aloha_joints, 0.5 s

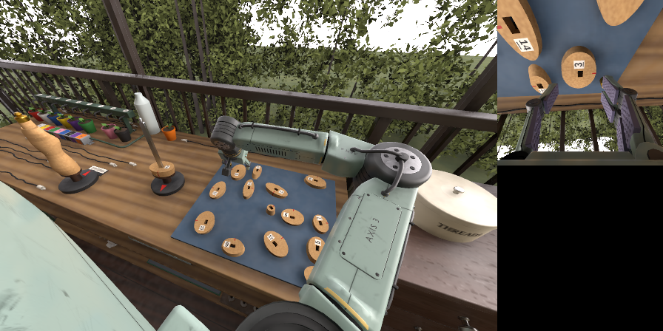R joints 15 104 -86 116 74 -82 90, 649 355 60, 46 21 -86, -27 96 8, 68. Torso joints 568. Base. Camera 227 44 506, 64 40 -66, 53 -85 0
[0.259, 1.815, -1.493, 2.021, 1.300, -1.427, 1.566, 0.56, 0.568, 0.000, 0.000, 0.000]

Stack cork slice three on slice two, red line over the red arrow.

[0.255, 1.790, -1.549, 2.039, 1.247, -1.396, 1.597, 0.56, 0.568, 0.000, 0.000, 0.000]
